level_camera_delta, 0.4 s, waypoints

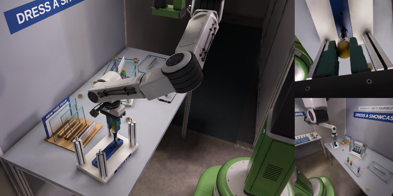R -133 765 788, 0 100 0, -84 0 54, 23. Base. Camera 906, 1 61 79, 100 -1 0

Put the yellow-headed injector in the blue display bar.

R500510500500499500477 B501500500
